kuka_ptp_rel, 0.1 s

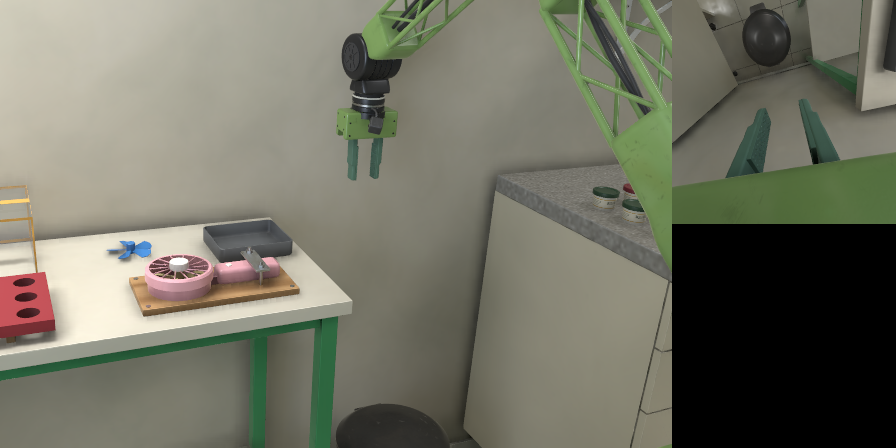R joints -8 40 86 0 53 8, 928 123 927, 0 0 -100, 0 100 0, 38. Torso joints 523. Camera -356 774 1369, 85 -39 -35, -40 -91 5

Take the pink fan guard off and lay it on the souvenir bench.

PTP_REL {A1 -0.08, A2 -0.55, A3 1.04, A4 0.00, A5 -0.49, A6 0.09}
